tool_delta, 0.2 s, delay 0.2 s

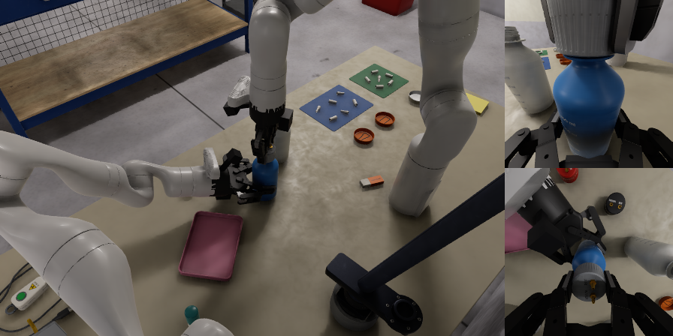R 30 636 645, 0 100 0, 34 0 94, 44. L 29 742 644, 93 26 27, 28 1 -96, 63. Camera 796, 0 74 68, 100 0 0

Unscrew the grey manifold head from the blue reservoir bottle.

R500500500500500428490 L500500499500500499490
